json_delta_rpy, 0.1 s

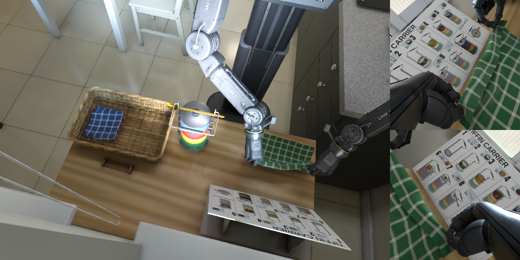R 463 27 117, 4 1 -100, 94 35 4, 0, tips 13 38 102, 19 46 104, 5 46 104, -8 36 47, -18 35 43. L 450 255 118, 4 -2 -100, -87 49 -4, 0, tips 13 -34 102, 19 -46 105, 5 -46 103, -8 -36 47, -18 -35 43. Base. Camera 839 -158 1069, -42 -6 -91, -22 97 4

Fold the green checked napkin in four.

{"right": {"position": {"x": 2.3, "y": 0.3, "z": -0.3}, "rotation": {"roll": 0.0, "pitch": 0.0, "yaw": -0.5}}, "left": {"position": {"x": -0.2, "y": 0.1, "z": -0.6}}}
